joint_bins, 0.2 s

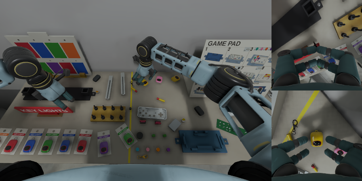R joints 70 13 -78 68 69 -90 102, 538 -46 800, 0 0 -100, 65 -76 0, 38, tips 18 -27 111, 19 27 111, -19 27 111, -19 -27 111. L joints 93 84 -97 131 88 -87 105, 358 303 881, 0 0 -100, -54 -84 0, 0, tips 19 6 109, 19 -8 109, -19 -6 109, -19 7 109. Torso joints 631. Base. Head 0 56. Camera 124 1 1319, 56 0 -83, 0 -100 0

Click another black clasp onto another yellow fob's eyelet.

123 127 126 124 125 134 126 86 128 128 128 128 128 128 128 128 128 128 128 128 128 128 128 128 128 128 128 0 128 128 128 128 128 128 128 128 128 128 128 128 128 128 128 128 128 128
